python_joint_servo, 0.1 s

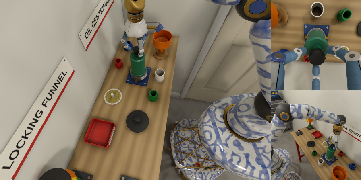R joints 31 31 -11 77 6 72 -88, 472 -322 200, 1 0 -100, 70 72 0, 52, tips 0 -33 147, 30 17 147, -29 17 147. Torso joints 525. Base. Camera 474 164 665, 3 -51 -86, -100 4 -6
arm.servo_j([0.538, 0.541, -0.194, 1.348, 0.108, 1.259, -1.535])
arm.gripper.move(0.052)
arm.move_thumb(0.000, -0.033, 0.147)
arm.move_index(0.030, 0.017, 0.147)
arm.move_middle(-0.029, 0.017, 0.147)
torso.move(0.525)
base.move(0.000, 0.000, 0.000)

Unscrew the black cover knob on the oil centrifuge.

arm.servo_j([0.476, 0.548, -0.287, 1.350, 0.157, 1.261, -1.088])
arm.move_index(0.029, 0.017, 0.147)
arm.move_middle(-0.030, 0.017, 0.147)
